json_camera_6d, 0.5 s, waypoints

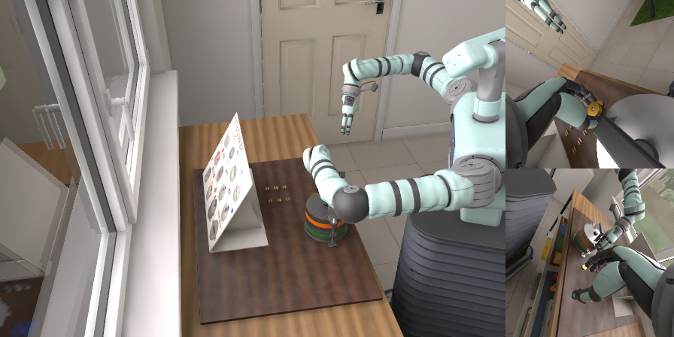R 345 -149 1721, 4 80 61, -38 57 -73, 48, tips 13 9 105, 20 69 106, 5 69 105. L 231 57 1602, 4 80 59, -19 59 -79, 27, tips 13 -20 105, 20 -59 105, 5 -60 105. Base. Camera 1954, -4 -79 -61
{"right": {"position": [0.345, -0.149, 1.721], "rotation": [0.924, 0.203, -0.323, -0.380, 0.571, -0.728], "gripper": 0.048, "thumb": [0.013, 0.009, 0.105], "index": [0.020, 0.069, 0.106], "middle": [0.005, 0.069, 0.105]}, "left": {"position": [0.231, 0.057, 1.602], "rotation": [0.981, 0.086, -0.176, -0.192, 0.588, -0.786], "gripper": 0.027, "thumb": [0.013, -0.020, 0.105], "index": [0.020, -0.059, 0.105], "middle": [0.005, -0.060, 0.105]}, "base": [0.000, 0.000, 0.000]}

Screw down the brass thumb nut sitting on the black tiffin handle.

{"right": {"position": [0.345, -0.149, 1.722], "rotation": [0.924, 0.204, -0.323, -0.380, 0.571, -0.727], "gripper": 0.048, "thumb": [0.013, 0.009, 0.105], "index": [0.020, 0.069, 0.106], "middle": [0.005, 0.070, 0.106]}, "left": {"position": [0.233, 0.056, 1.603], "rotation": [0.679, -0.467, 0.566, 0.732, 0.381, -0.565], "gripper": 0.029, "thumb": [0.013, -0.019, 0.105], "index": [0.020, -0.060, 0.105], "middle": [0.005, -0.060, 0.105]}, "base": [0.000, 0.000, 0.001]}
